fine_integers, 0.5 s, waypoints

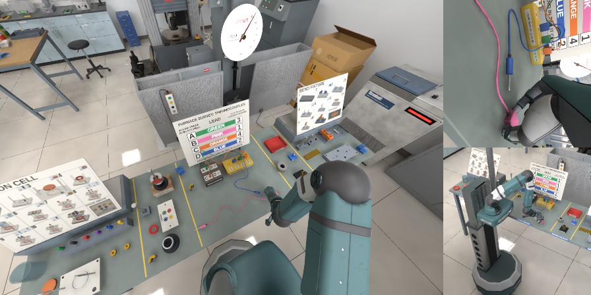R 346 349 14, 57 0 -82, 1 100 0, 15, tips 15 26 124, 15 67 126, 6 44 74. Base. Head 65 55. Camera -30 239 848, 24 52 -82, 91 -42 0
34649,34916,1404,113,25395,-33,1495,1478,2562,12418,1499,6733,12558,642,4383,7399,0,0,0,11352,9599

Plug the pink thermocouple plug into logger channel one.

34666,34909,1373,99,25406,-27,0,1581,3265,12343,1591,5614,12416,634,4372,7329,6,0,0,11348,9599
